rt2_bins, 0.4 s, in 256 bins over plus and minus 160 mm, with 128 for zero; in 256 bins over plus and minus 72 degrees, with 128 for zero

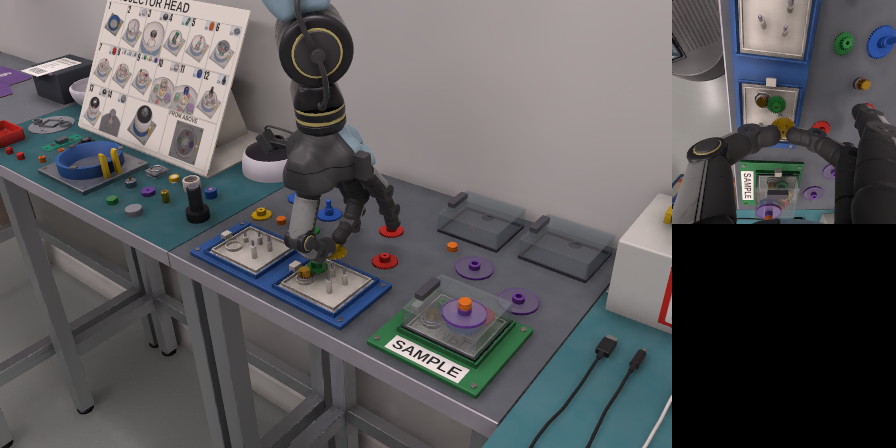R 401 -426 859, 5 -2 -100, 94 -35 5, 6, tips 0 -16 158, 30 97 176, 0 13 160, -30 96 176. Camera -315 -661 1348, 81 26 -52, 28 -96 -5

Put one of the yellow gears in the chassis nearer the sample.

0 126 130 125 128 128 127 255 128 128 128 128 128 128 128 128 128 128 128 128
